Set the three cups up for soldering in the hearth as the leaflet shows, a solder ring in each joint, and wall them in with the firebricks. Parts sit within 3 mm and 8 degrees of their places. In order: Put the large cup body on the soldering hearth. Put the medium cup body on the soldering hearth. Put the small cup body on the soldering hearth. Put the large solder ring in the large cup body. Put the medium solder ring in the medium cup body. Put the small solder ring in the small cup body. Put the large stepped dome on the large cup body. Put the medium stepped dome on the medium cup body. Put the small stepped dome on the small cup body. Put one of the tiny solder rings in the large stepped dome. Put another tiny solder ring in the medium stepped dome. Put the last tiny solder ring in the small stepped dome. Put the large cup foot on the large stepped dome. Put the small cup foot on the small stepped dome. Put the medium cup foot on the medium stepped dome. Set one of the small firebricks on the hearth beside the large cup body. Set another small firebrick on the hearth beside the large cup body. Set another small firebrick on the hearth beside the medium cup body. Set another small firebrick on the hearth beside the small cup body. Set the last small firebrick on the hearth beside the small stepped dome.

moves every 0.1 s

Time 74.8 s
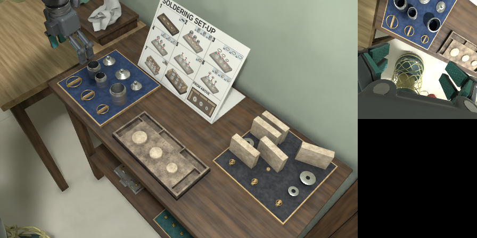C553 R420672445500600500580500441112e409561338

hold
R501501501
R503503502500500500496
R507507504
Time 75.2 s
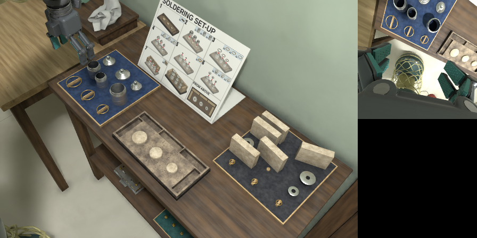C553 R421673446500600500580500441108e410561338

R512511505500501500495
R516516507500502500500
R519521510500502500494
R522526512500503500500
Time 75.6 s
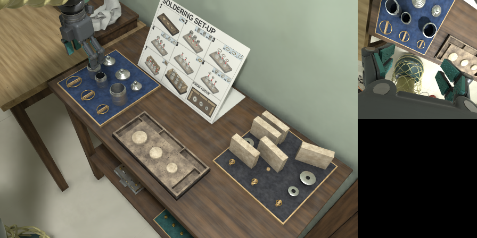C553 R429681450500600500579500438097e414564344

R524530513500505500493
R524531513500506499500
R523531513501506499494
R520533511501506500500
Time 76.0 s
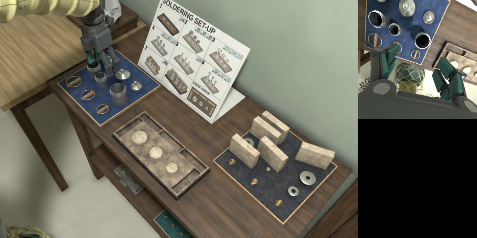C553 R439695455500600500573500431084e419571355

R517535507501505500495
R514536504500504499500
R508534503500503499500
R504529503e508512514
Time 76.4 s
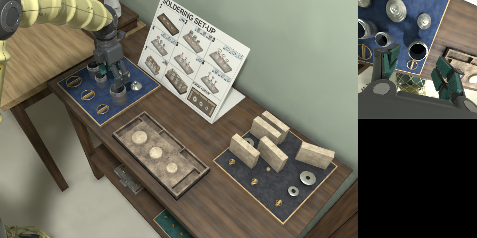C553 R444708457500600499569500428079e423578364

R502523501
R501517500
R500510500
R500505500
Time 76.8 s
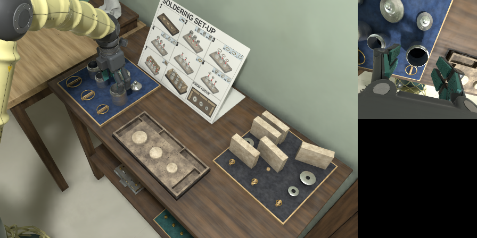C553 R445717458500600500569500428079e425581368

hold
hold
hold
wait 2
R500502500
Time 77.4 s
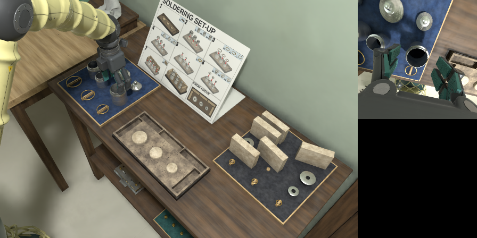C553 R445717458500600500569500428079e425581368

R500504500
R500510500
R500514499
R500516499
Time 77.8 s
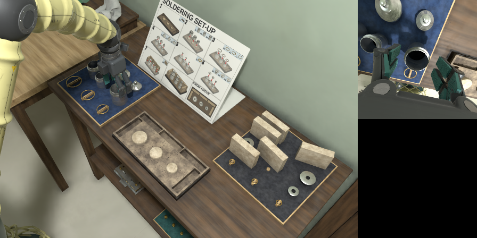C553 R445722458500600500569500428079e426583370

R499516499
R499516499
R499515499
R499510499
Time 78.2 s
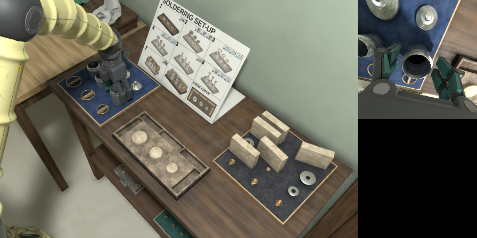C553 R445729457500600500569500428079e426586374

R500505499
R500502500
R500501500
hold
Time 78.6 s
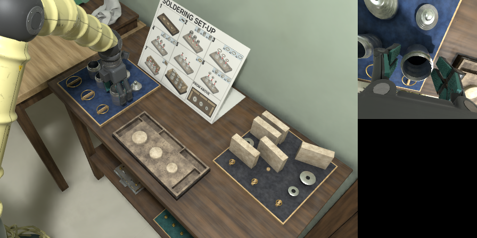C553 R445730457500600500569500428079e426587375

hold
R500500500500500500475
R500500500
hold
hold
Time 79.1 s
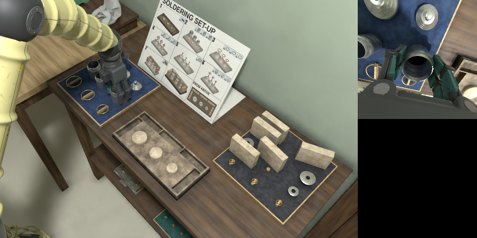C553 R445730457500600500569500428057e426587375

hold
hold
R499496500
R498491500
R498484500
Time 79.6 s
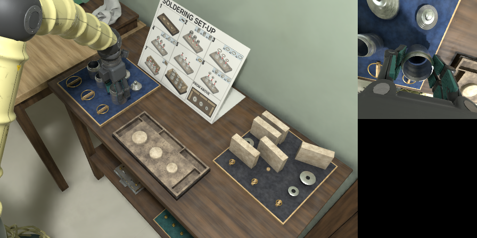C553 R444728457500600500569500428057e426586374

R499479499
R504474492
R508473481
R513480471
